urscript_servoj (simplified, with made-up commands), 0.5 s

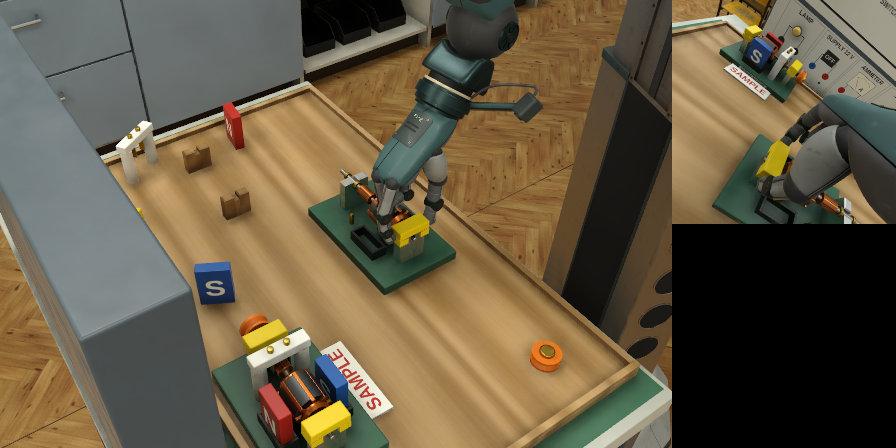R joints -28 70 124 -52 11, 403 209 78, -4 11 -99, 94 33 0, 27, tips 15 18 125, 15 75 125, 6 45 63. Torso joints 930. Base. Camera 630 792 665, -17 -71 -69, -97 24 -1
servoj([-0.4933, 1.2183, 2.1682, -0.9020, 0.1988])
rq_move(184)
set_thumb([0.015, 0.018, 0.125])
set_index([0.015, 0.075, 0.125])
set_middle([0.006, 0.045, 0.063])
set_torso([0.930])
set_base([0.000, 0.000, 0.0000])

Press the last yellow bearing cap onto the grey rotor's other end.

servoj([-0.4933, 1.1542, 2.2129, -0.8815, 0.1991])
rq_move(149)
set_thumb([0.015, 0.009, 0.124])
set_index([0.015, 0.084, 0.125])
set_middle([0.006, 0.043, 0.072])
set_base([0.000, 0.000, 0.0001])
